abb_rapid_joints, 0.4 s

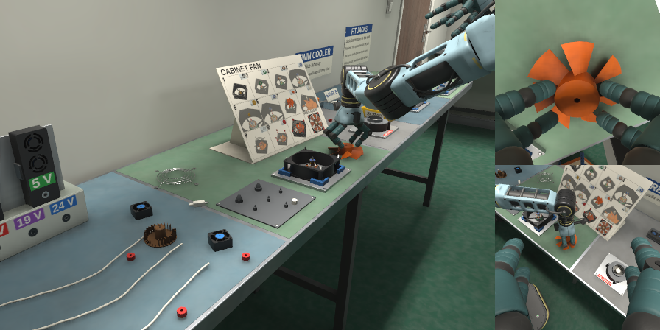R joints 49 75 -24 135 97 -62 89, 433 -147 387, 50 63 -60, 82 -57 9, 112, tips 19 -66 131, 19 66 131, -19 66 131, -19 -66 131. L joints 53 7 -55 57 -136 90 -71, 551 72 23, 0 1 -100, -32 -95 -1, 39, tips 19 28 112, 19 -28 112, -19 -28 112, -19 28 112. Torso joints 780. Base. Camera -218 1015 462, 74 -54 -39, -59 -81 0
T_ROB_R: MoveAbsJ [49.3,75.1,-23.8,135.3,97.3,-62.3,89.3], vmax, fine, tool0;
T_ROB_R: g_MoveTo 111.7;
T_ROB_R: Set_thumb [18.6,-65.8,131.2];
T_ROB_R: Set_index [18.6,65.7,131.2];
T_ROB_R: Set_middle [-18.6,65.7,131.2];
T_ROB_R: Set_ring [-18.6,-65.7,131.2];
T_ROB_L: MoveAbsJ [52.7,6.7,-55.2,56.9,-136.4,90.2,-70.6], vmax, fine, tool0;
T_ROB_L: g_MoveTo 39.4;
T_ROB_L: Set_thumb [18.6,27.8,112.2];
T_ROB_L: Set_index [18.6,-27.8,112.3];
T_ROB_L: Set_middle [-18.6,-27.8,112.0];
T_ROB_L: Set_ring [-18.6,27.7,112.2];
Set_torso [779.6];
Set_base [0.0,0.0,0.0];

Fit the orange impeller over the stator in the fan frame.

T_ROB_L: MoveAbsJ [52.4,6.5,-55.5,56.2,-136.6,89.3,-70.7], vmax, fine, tool0;
T_ROB_L: g_MoveTo 40.2;
T_ROB_L: Set_thumb [18.6,28.1,112.3];
T_ROB_L: Set_index [18.6,-28.7,112.4];
T_ROB_L: Set_middle [-18.6,-28.2,112.1];
T_ROB_L: Set_ring [-18.6,27.9,112.3];
